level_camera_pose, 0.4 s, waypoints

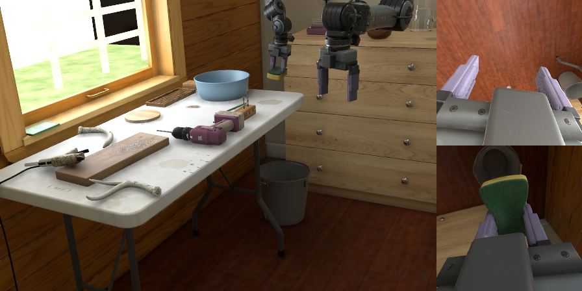R 243 557 2455, -9 99 14, -86 -15 49, 43. L 303 400 1427, 0 100 0, -59 0 81, 94. Base. Camera 1362, -2 35 94, 100 7 0
R561639864491599514414485549043 L576600607500600500441500581094 B500500500

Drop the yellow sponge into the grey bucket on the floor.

R565658876487598518415480548041
